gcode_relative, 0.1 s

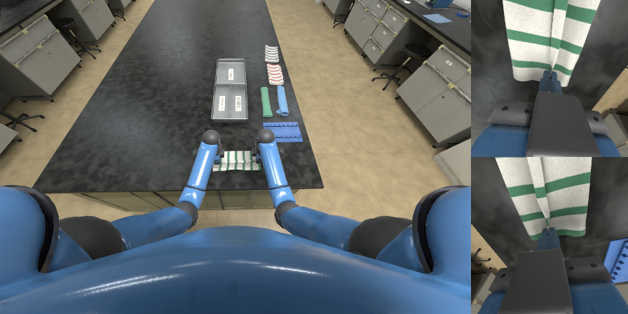R 513 -127 807, 3 0 -100, 100 1 3, 3. L 507 103 807, 3 1 -100, -100 0 -3, 3. Base. Head 0 60. Camera 97 0 1569, 50 0 -87, 0 -100 0

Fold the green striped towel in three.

T1 G91 G1 X-0.4 Y0.0 Z-0.2 A0.0 B0.0 C0.0 S17.6
T2 G91 G1 X-0.4 Y0.0 Z-0.2 A0.0 B0.0 C0.0 S17.6
